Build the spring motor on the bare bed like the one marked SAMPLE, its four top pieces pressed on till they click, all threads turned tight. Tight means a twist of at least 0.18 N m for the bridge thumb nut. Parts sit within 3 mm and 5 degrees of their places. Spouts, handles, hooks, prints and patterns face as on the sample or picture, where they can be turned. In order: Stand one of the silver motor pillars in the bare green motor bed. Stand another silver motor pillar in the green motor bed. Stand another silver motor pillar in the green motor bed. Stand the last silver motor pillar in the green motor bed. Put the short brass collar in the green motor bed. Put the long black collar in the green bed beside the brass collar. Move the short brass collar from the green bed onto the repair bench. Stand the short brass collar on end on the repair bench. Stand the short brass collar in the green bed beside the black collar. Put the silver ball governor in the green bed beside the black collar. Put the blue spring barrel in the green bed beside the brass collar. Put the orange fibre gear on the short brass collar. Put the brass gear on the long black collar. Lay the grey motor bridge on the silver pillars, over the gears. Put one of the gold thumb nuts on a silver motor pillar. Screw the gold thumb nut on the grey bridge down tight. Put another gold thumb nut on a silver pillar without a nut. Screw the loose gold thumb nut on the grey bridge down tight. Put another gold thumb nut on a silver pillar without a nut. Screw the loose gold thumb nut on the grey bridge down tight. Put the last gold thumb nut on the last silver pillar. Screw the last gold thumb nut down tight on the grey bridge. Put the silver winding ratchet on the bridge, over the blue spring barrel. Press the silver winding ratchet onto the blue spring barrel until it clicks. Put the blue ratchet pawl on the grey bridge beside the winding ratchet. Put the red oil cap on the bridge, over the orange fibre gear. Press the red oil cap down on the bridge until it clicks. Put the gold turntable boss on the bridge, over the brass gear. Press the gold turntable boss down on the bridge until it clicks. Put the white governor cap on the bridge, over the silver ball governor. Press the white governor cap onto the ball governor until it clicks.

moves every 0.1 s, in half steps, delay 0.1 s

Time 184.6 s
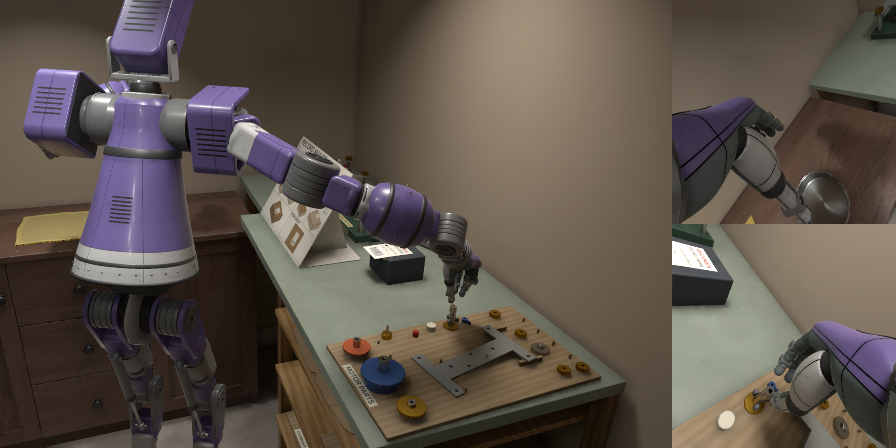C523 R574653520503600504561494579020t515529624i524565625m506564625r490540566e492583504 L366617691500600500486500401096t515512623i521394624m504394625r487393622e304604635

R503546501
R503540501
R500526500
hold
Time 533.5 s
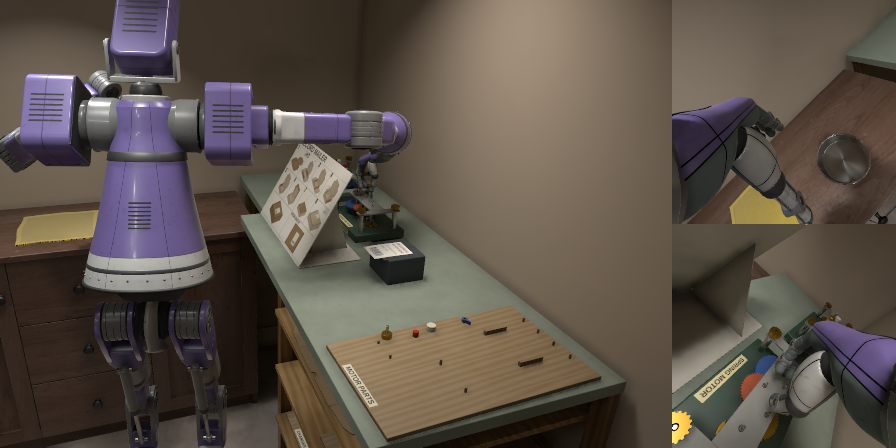C523 R533642665500600502441498581024t515529624i523568625m506568625r490541565e521577583 L341617674500600500510500401096t515512623i521394624m504394625r487393622e294605605

R538488397498438501500t500504499i500497499m500497499r500500499
R539490399498440501500t500499500i500499500m501500500r500501501
R537490400497440499500t500503500i500498500m500498500r500501500
R538490397499438498500t500498501i500500501m500499501r500500502
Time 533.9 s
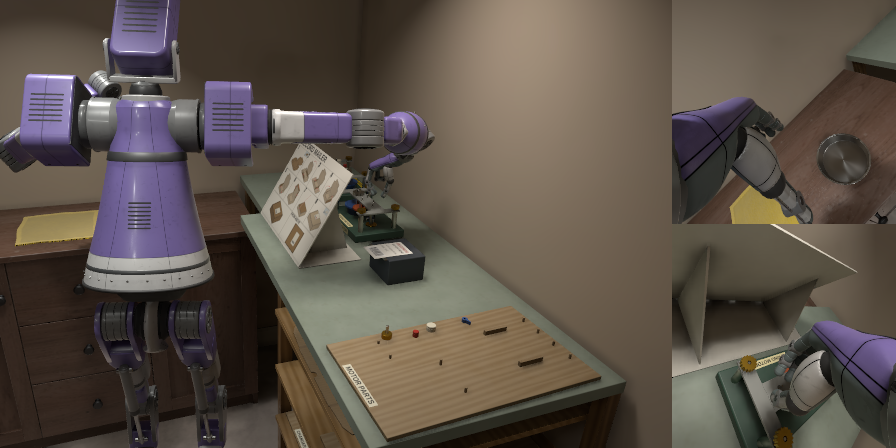C523 R541640644499600502413498549018t515531624i524564625m507565625r490540565e521575580 L341617674500600500510500401096t515512623i521394624m504394625r487393622e294605605

R537490395497438499500t500501500
R537490395497438499500t500498500
R535490401497442499500
R534490406497444499500
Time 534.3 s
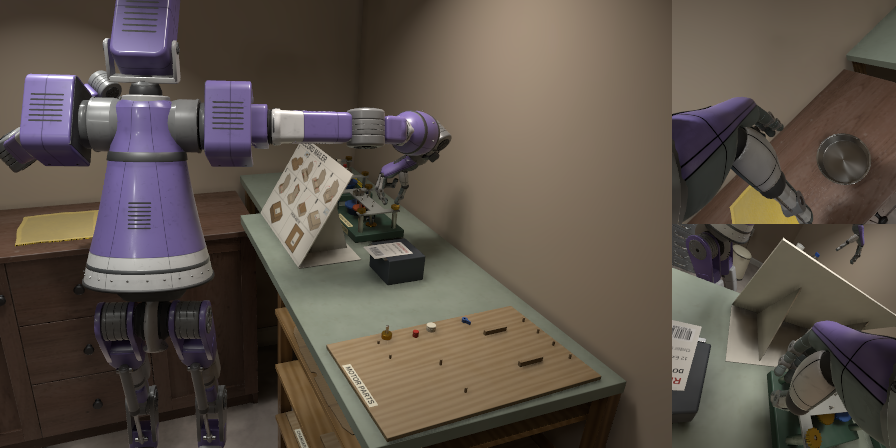C523 R548637624499600501400499508018t515531624i524564626m506564625r490540566e522575578 L341617674500600500510500401096t515512623i521394624m504394625r487393622e294605605

R526502428497456499500
R514518458498474501500
R507522481
R503514493
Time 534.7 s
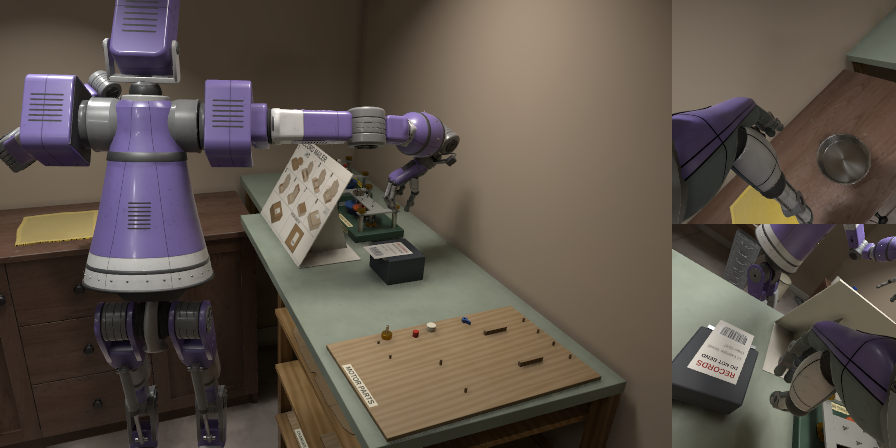C523 R553639611499600501402499482019t515530624i524564626m506564625r490540566e522574577 L341617674500600500510500401096t515512623i521394624m504394625r487393622e294605605

R500504500499500498500
hold
hold
R500500500
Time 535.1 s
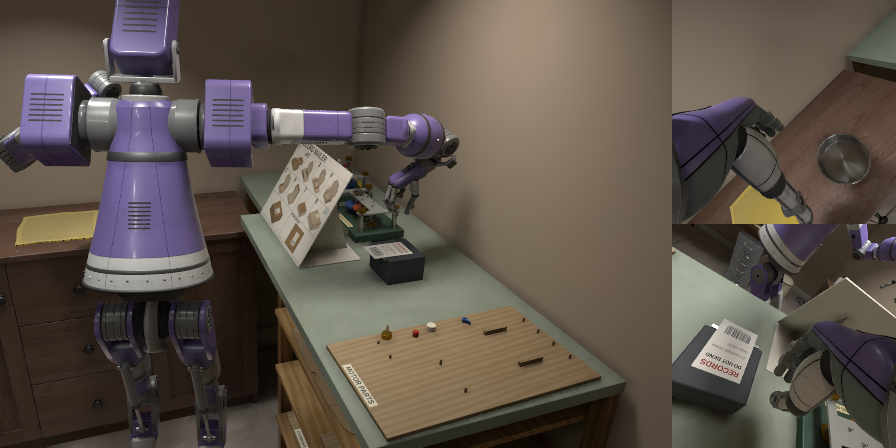C523 R553640611499600500402499481019t515530624i524564626m506564625r490540566e522574577 L341617674500600500510500401096t515512623i521394624m504394625r487393622e294605605

B497499500
B490497500
B479495500
B468492501
B458490501
